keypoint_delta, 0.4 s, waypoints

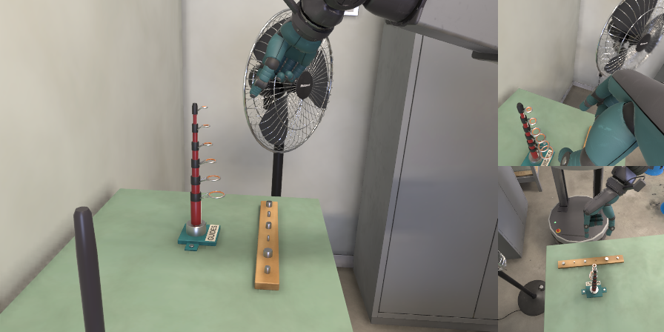R 17 97 711, -50 86 2, 5 0 100, 33, tips 15 12 122, 15 84 123, 6 36 86, -9 31 79, -18 33 70. Camera 404, 1 32 95, 100 -3 0

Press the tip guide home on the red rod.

R503500500500500504499500495t501500500i500498500m500500500r500500500l500500500
